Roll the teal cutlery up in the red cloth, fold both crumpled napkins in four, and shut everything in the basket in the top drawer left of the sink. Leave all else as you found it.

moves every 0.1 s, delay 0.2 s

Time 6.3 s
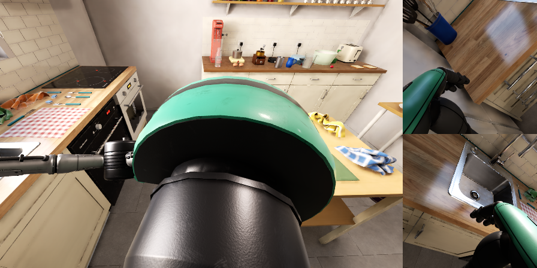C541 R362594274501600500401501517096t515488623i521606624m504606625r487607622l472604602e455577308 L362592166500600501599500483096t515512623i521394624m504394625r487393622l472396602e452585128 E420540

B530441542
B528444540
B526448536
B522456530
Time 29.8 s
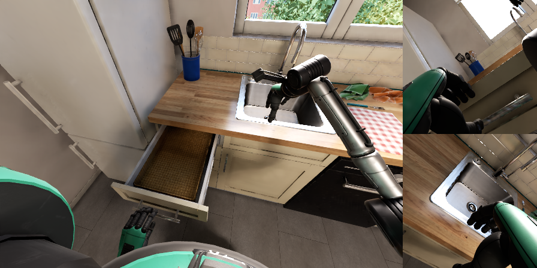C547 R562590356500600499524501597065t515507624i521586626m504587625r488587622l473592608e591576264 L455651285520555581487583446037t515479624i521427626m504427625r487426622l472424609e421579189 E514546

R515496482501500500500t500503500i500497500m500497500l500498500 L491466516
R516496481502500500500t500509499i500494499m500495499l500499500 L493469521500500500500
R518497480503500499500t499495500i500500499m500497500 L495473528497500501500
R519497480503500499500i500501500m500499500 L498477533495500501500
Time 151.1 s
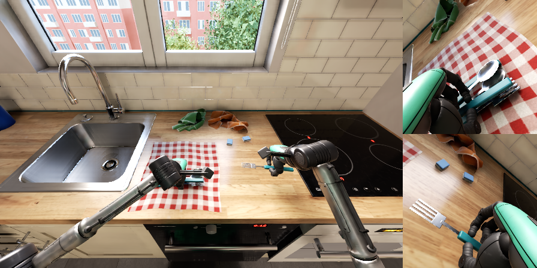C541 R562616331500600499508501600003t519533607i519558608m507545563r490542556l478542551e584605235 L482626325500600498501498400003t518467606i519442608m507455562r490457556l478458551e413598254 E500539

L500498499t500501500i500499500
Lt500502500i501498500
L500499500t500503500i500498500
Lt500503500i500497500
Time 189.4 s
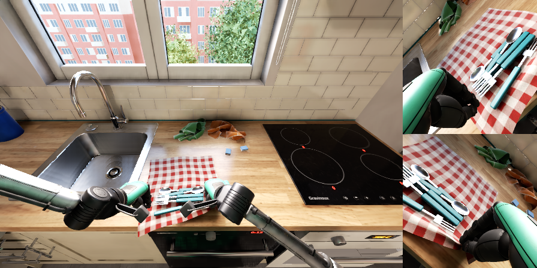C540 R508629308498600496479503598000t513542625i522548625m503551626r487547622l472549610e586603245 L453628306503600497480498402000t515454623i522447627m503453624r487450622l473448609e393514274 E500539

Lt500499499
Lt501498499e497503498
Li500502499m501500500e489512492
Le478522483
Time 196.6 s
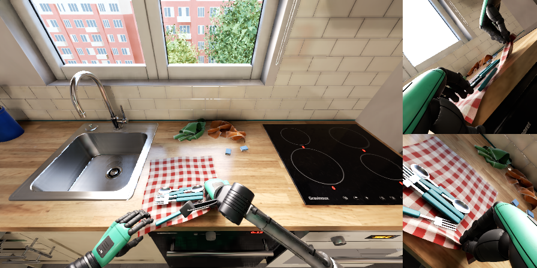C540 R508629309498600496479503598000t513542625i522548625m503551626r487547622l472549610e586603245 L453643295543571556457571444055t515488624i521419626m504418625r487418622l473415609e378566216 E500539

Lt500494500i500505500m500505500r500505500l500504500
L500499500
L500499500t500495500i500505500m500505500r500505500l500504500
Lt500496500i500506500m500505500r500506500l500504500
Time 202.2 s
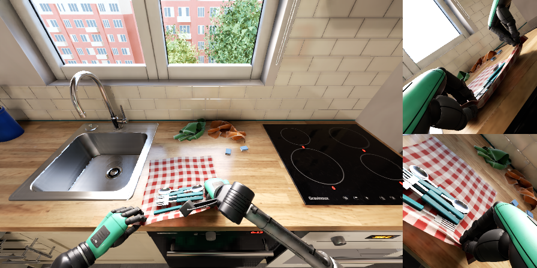C540 R508629309498600496479503598000t513542625i522548625m503551626r487547622l472549610e586603245 L451633297536577552456564436000t516455622i521442625m504444624r488449621l473445610e373552222 E500539

R500498503 L500492510492495505500
R500497503 L500493511492495505500
R501497503 L500493511492495505500
R501497503 L500493511493495504500
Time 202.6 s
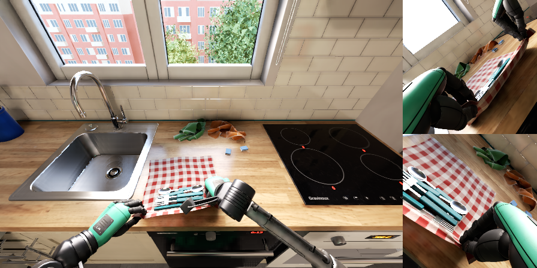C540 R508627309498600496479503598000t513542625i522548625m503551626r487547622l472549610e586603246 L451629300528584546457554428000t515455622i521442625m504444624r488449621l473445610e372545230 E500539

R501498503 L500493510493495505500e500498502
R501498503 L499493510493495505500e500505496
R501498502 L500494509493495504500e500509490
L500496506495497502500e500511491
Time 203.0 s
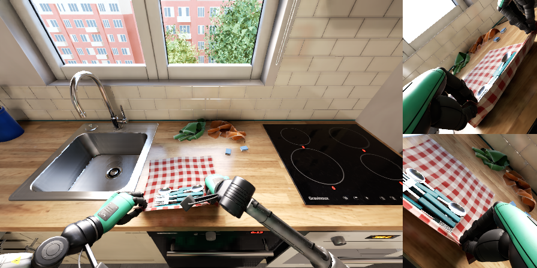C540 R508627311498600496479503598000t513542625i522548625m503551626r487547622l472549610e585602247 L451627304520590538459543420000t515455622i521442625m504444624r488449621l473445610e372542234 E500539

R501499501 L501497504497498502500e501510492
Le500505496
hold
hold
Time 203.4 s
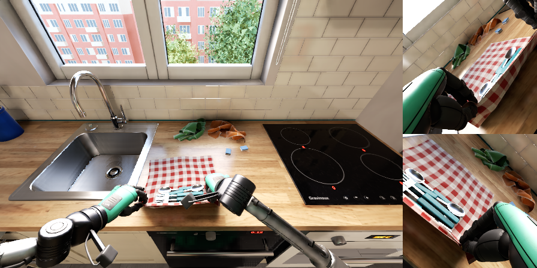C540 R508626311498600496479503598000t513542625i522548625m503551626r487547622l472549610e585602248 L450625307515593532461536415000t515455622i521442625m504444624r488449621l473445610e372545230 E500539

hold
hold
hold
R500500502 L499500502498499500500
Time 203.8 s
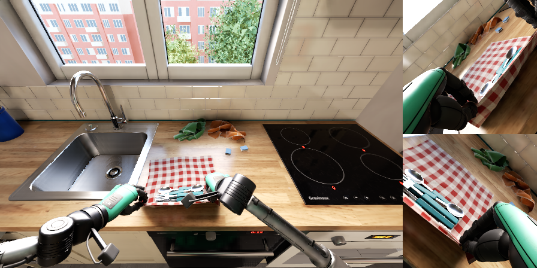C540 R509626312498600496479503598000t513542625i522548625m503551626r487547622l472549610e585602248 L451624307514594532461535415000t515455622i521442625m504444624r488449621l473445610e372546230 E500539

R500500504499500500500 L499500505497499501500
R500499507 L499499510496498502500t501492497i500507498m500501500
R500499510498500499500 L500499513494498503500t501489496i500509497m500502500
R500499513498500499500 L501499515492497503500t502487494i499511496m500502499
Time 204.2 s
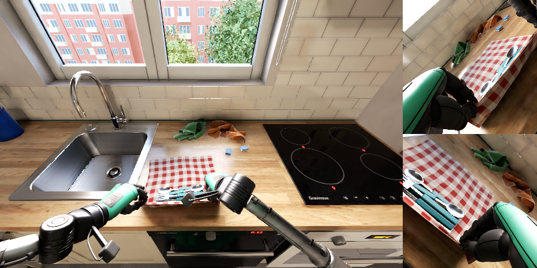C540 R508626312498600496479504598000t513542625i522548625m503551626r487547622l472549610e585602248 L450625308513595530462533414000t515455622i521442625m504444624r488449621l473445610e372548229 E500539

R500499515497500500500 L502499516491497503500t502484493i499512496m500503499r500501500l500501500
R501499515497500500500 L502499517491497503500t502482491i499514495m501504498
R501499515 L501499517491497504500t503480490i499515494r500502499
R500500514498500499500 L501500517491497504500t503480490m500504498
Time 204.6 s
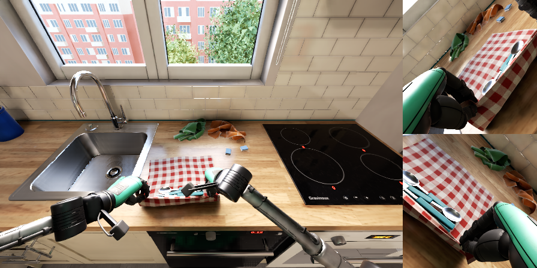C540 R508626317498600493479507597000t513542625i522548625m503551626r487547622l472549610e582602252 L450624313509597521464522409000t515453622i521442625m504445624r488449621l473445610e375558229 E500539

R500501514497500499500 L501501516491497503500r500501500
R500503515496500499500 L501502516491497503500
R500504515496500499500 L500504516491497503500i499516494
R501505515496500499500 L500505517491497503500t502487494i500512496m501502499r500498501
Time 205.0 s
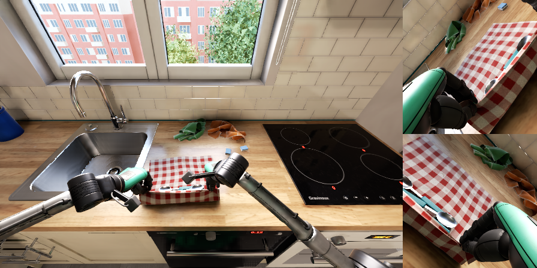C540 R508626323499599489479511597000t513542625i522548625m503551626r487547622l472549610e580601256 L451625320504600508467509406000t515453622i521442625m504446624r488451620l473446610e379569235 E500539

R501506514496500499500 L500506516491496503500t501494498i500508498m501500500
R500505513496500499500 L500505515492496503500t501491497i499509497m501501500
R500505511497500499500 L500504513493497503500t501493497i499508497m500501500
R500503509498500500500 L500503510495498502500t501493497r500501500l500501500
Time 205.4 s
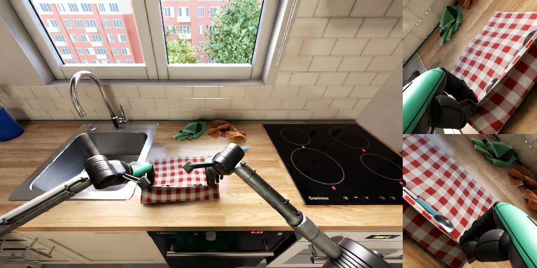C540 R508628328500598483479517596000t513542625i522548625m503551626r487547622l472549610e576600261 L451627326500600495471495404000t516453622i522442626m504445624r488450621l473446610e385577243 E500539

R501502506 L500502506497499502500
R501501503 L500500503499499501500
R500500501500500500500
hold
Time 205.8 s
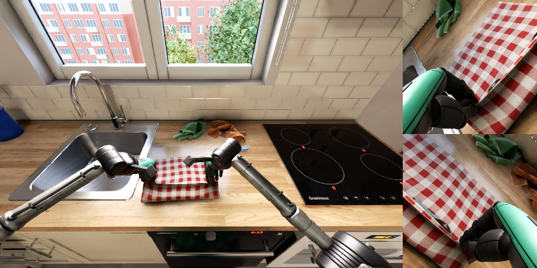C540 R508630332501598479479521596000t513542625i522548625m503551626r487547622l472549610e574600264 L451628329497599487475486404000t515453622i521442626m504445624r488450621l473446610e389581248 E500539

L500500499
hold
L500500500
R501500501499500499500 L500501502499500500500
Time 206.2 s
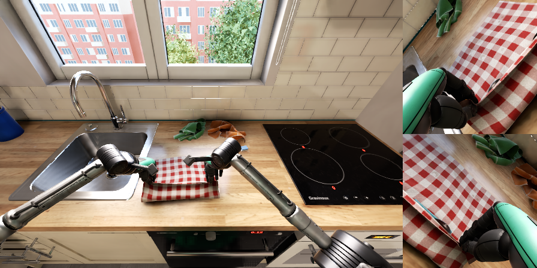C540 R508630332501598479479521596000t513542625i522548625m503551626r487547622l472549610e574599264 L451628330497599486475486404000t515453622i521442626m504445624r488450621l473447610e390581249 E500539

R501502503498500499500 L500502504497500501500
R500504506496500499500 L500504507495500502500
R500505508495500499500 L501505511493500502500
R500506509493500498500 L501507513492500502500
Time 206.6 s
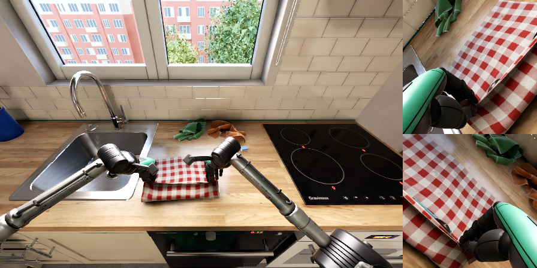C540 R508630333502597478479522595000t513542625i522548625m503551626r487547622l472549610e573599265 L451629330496599485475484404000t515453622i521442626m504445624r488450621l473447610e390581250 E500539

R500507510493500498500 L501507513491500502500
R499508510493500499500 L501508511491500503500m500502499
R500509509493500499500 L502509510491500503500
R499510507493500498500e493492512 L502510509492500503500
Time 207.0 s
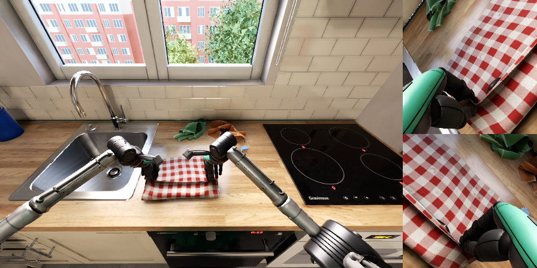C540 R508633336504595469480531593000t513543625i522548625m503551626r487547622l472549610e569597269 L451631335494596474476473407000t515453622i521442626m504445624r488450621l473447610e396584257 E500539

R499510506495500498500e496491512 L502510507492501502500
R499507505496500499500e499492509 L501507505494500502500
R500505503e501495506 L501505502496500501500
R500502501499500500500e501497504
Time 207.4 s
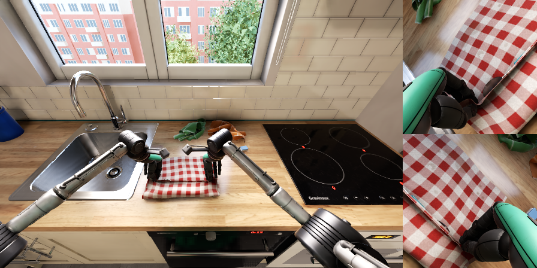C540 R508636339506592460481540590000t513543625i522548625m503551626r487547622l472549610e566595274 L452635338490592462477461411000t515453622i521442626m504445624r488450621l473447610e402585264 E500539

L501501500
hold
hold
hold
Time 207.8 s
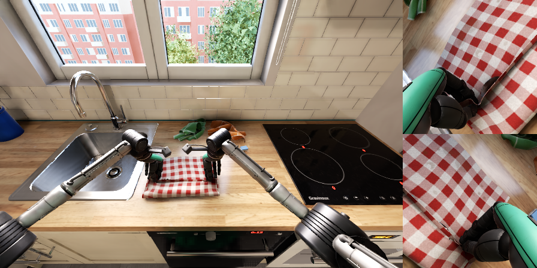C540 R508638339506591458481542589000t513543625i522548625m503551626r487547622l472549610e566593276 L452637338490590459477457413000t515453622i521442626m504445624r488450621l473447610e404585266 E500539

hold
hold
hold
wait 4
L499499501
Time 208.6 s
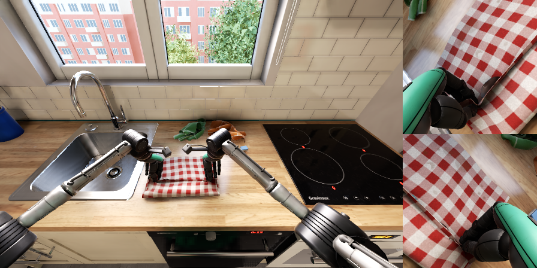C540 R508638339506591458481542589000t513543625i522548625m503551626r487547622l472549610e566593275 L452637338490591459477458412000t515453622i521442626m504445624r488450621l473447610e404585266 E500539

R500499501t505523490i498490496m502495497r500503500l500503500 Lt501497499i499506498m500499500r500497500l500498500
R500499502t503505497i499505501m501504499r500507500l499510501 L500498502t500507501i499499499m500495501r500492500l499492500
R500499502t502489500i499514501m501511500r500515500l500515500 Lt500516502i500494500m500491501r500490500l500489500
R500499501t502485500i499516501m500512500r500512500 Lt500517502i500493500m500492501r500488500l500493500
Rt502483501i498515498m500510500r500508499l501505499 Ll500493500
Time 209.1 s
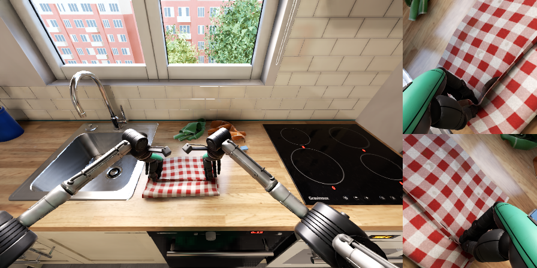C540 R508638340506591458481542589000t513543624i523550626m504555625r487552622l471556610e566593276 L452636339490591459477458412000t515457623i521442625m504442625r488445621l472442610e404585266 E500539

R500499500t500493500i499507499m500504500r500505500l501505499 L500499500t500505500m500498500
Lt500501500
Rt500501500l500503500
hold
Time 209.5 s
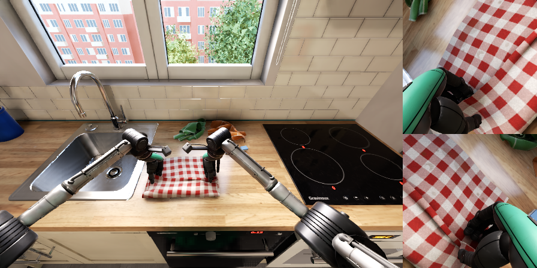C540 R508637340506591458481542589023t515528624i521566625m504565625r487564621l473566609e566593276 L452636339490591459477458412021t515471624i521435625m504436625r488435621l472433610e404585267 E500539

hold
R500499502 L500499502
R500498504 L500499504
R500497508 L501497508
R500496510 L501496510
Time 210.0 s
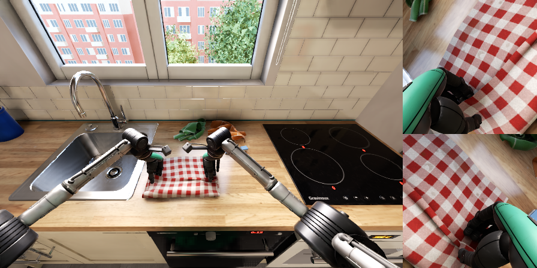C540 R508637341506591458481542589022t515528624i521565625m504565625r487565622l472567609e566593276 L452636340490591459477458412021t515471625i521435625m504435625r488435621l472433610e405585267 E500539

R500494511502500500500 L500494511502500500500
R500490510504500501500 L500491510504500499500
R500488508506500502500 L500488508506500499500
R501486505508500502500 L500486505508500498500
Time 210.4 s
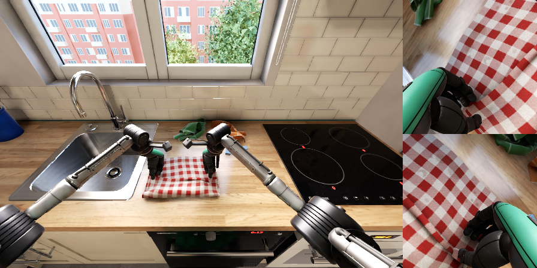C540 R508635345506591460481541589021t515528624i521565625m504565625r487565622l472567609e565591278 L452634344490591460477459412021t515471625i521435625m504435625r488435621l472433610e406584269 E500539

R501486503508500502500 L500486503509500498500
R501486502507500502500 L499487502508500498500
R500489502506500501500 L499489502506500498500
R500493501504500501500 L500493502
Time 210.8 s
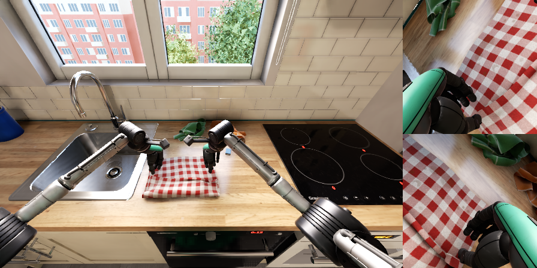C540 R508630347503595469479531593021t515528624i521565625m504565625r487565622l472567609e567591278 L452629346492595471476469408021t515471625i521435625m504435625r488435621l472433610e404584268 E500539

L500497501501500500500
L500499500501500500500
hold
R500500500
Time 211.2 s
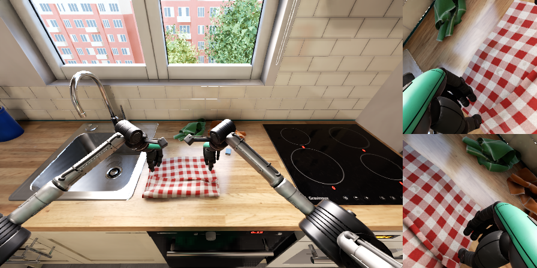C540 R508628348502596474479526594021t515528624i521565625m504565625r487565622l472567609e569592277 L452627347493596475476474407021t515471625i521435625m504435625r488435621l472433610e402583266 E500539

Rt500497500i500503500m500503500r500504500l500503500 Lt500502500i500498500m500497500r500497500l501497500
R499499500t500491500i500508500m500509500r500509500l500509500 L501499500t500508500i500492500m500492500r500492500l501492500
R498499498501500500500t500486500i500513500m500514500r500514500l501512500 L502499499500500499500t500513500i500487500m500487500r500489501l500487500
R498500497501500501500t500483500i500516500m500515500r500515500l500516500 L503499497501499498500t500517500i500484500m500485500r500487501l500486500
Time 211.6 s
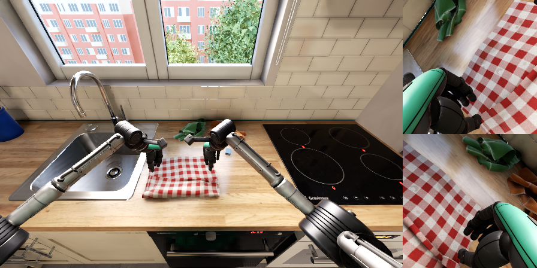C540 R508628348502596473479526594025t515527624i521567625m504567625r487567622l472569609e569592277 L452627347493597475476474406023t515472625i521434625m504434625r487434621l472431610e402583266 E500539

R497500495501500502500t500482500i500518500m500517500r500517500l500517499 L503500495t500518500i500483500m500484500r500486501l500483499
R496499495502500502500t500482500i500518500m500517500r500517500l500516497 L503499495501499498500t500518500i500483500m500482500r500484500l500484497
R496499494502500502500t500483500i500517500m500518500r500515499l500514495 L504499495501499498500t500518500i500482500m500482500r500483499l500485495
R496499494502500502500t500484499i500515499m500517500r500513499l500510495 L504499495502499497500t500517498i500484499m500482500r500482499l500488495
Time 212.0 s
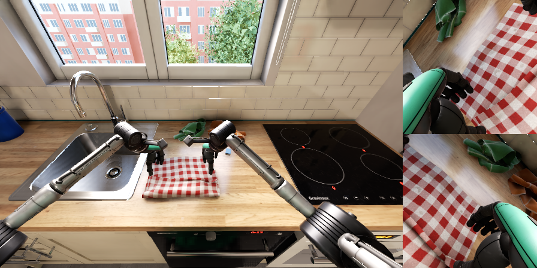C540 R506628347500597475479525595065t515507625i521587625m504587626r487587622l472590609e569592276 L453627346495597476476476406063t515492625i521414626m504415625r487417622l472411609e401584265 E500539

R496499494502501502500l500507496 L504500494502499497500l500491496
R496500494502501502500r500506500l500505497 L504499494i500496499r500493500
R496500494501500502500r500505500 L505499494501499498500r500495500
R496499494501500502500l499504498 L505499495502499497500i500499500r500497500
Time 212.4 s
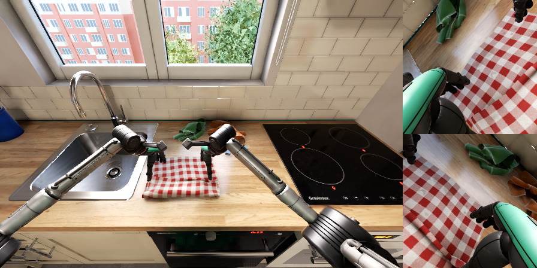C540 R505627345497598478479521595096t515489623i521605624m504606626r487603621l473600604e570594274 L455626344499598478476479405096t515511623i521395625m504395626r487397622l472397603e400584262 E500539

R495499495502500502500 L504500495502499497500l500501501
R495499495502500502500 L504499494501499497500l500501501
R495499494502500502500 L504499494501499497500l499500500
R496499494501500502500 L504499494502499498500l500499500
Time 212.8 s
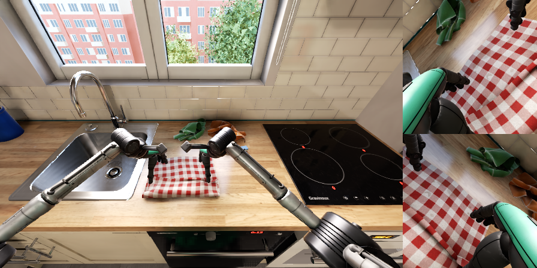C540 R503627343495598480478518596096t515488623i521606624m504607626r487607621l472604603e571595272 L457626342503598481477482404096t515512623i521395625m504394626r487393622l472396602e399585260 E500539

R496500494501501502500 L504499495502499498500
R496499494502501502500 L505499495502499497500
R495499494502500502500 L505500495
R495500494502500502500 L504499494501499498500
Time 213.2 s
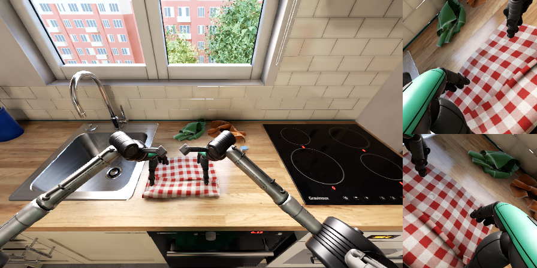C540 R501627340492598482479516596096t515488623i521606624m504607626r487607621l472604602e571597270 L459626340507598483478485404096t515512623i521396625m504394626r487393622l472396602e398586258 E500539

R496500494502500502500 L504499494501499497500
R496500494502500502500 L504499494502499497500
R496499494501500503500 L504499495502499497500
R496499494501500503500 L504500494
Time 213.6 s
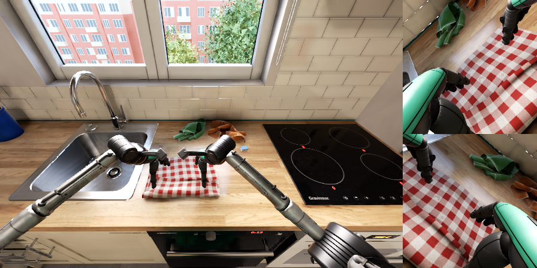C540 R499627338489598485478512597096t515488623i521606624m504607626r487607621l472604602e572598267 L461626337511598485478488403096t515512623i521396625m504394626r487393622l472396602e397586255 E500539

R496499495502501502500 L505500495501499498500
R495499495502501502500 L505499495502499497500e496498495
R495500494502500502500 L504499495502499497500
R496500494502500502500 L503500494502500498500
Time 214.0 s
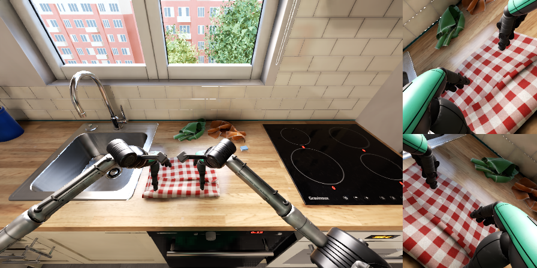C540 R497627336486598488479509597096t515488623i521606624m504607626r487607621l472604602e572599265 L462626336514598488480491403096t515512623i521396625m504394626r487393622l472396602e396587253 E500539

R497501493502500501500 L503501493502500498500
R499502493503500501500 L502501493503500499500
R500502493503500500500 L501502493503500500500
R500502494503500500500 L500502494503500500500
